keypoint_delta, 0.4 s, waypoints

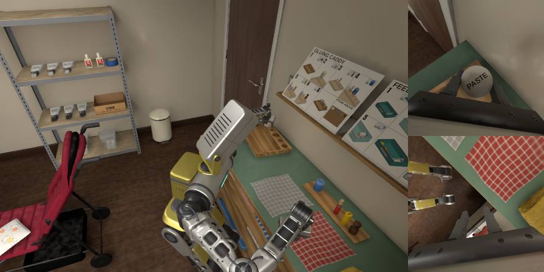R 350 921 536, 4 99 14, 97 0 -23, 34. L 503 1030 1548, 34 79 50, 83 0 -56, 55. Base. Camera 1093, 0 60 80, 100 0 0

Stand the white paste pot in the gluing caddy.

R500500500 L500500500513500492488500509
